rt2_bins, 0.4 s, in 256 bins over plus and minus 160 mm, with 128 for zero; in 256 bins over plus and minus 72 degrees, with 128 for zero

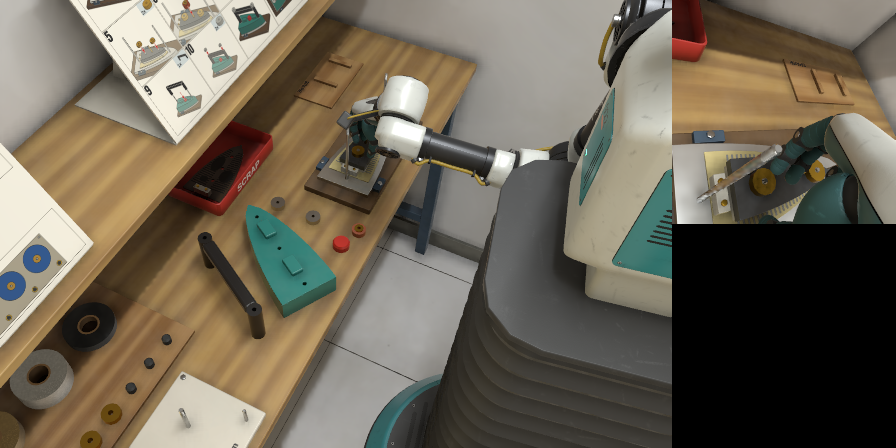R 406 -353 92, 0 1 -100, 64 -77 -1, 34, tips 15 22 124, 24 71 125, 6 71 125, -10 40 66, -21 39 59. Base. Camera 208 559 1035, 17 -59 -79, -96 -28 1

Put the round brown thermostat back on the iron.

0 115 128 128 127 127 139 164 128 128 128 128 128 128 128 128 128 128 128 128 128 128 128 128 128 128
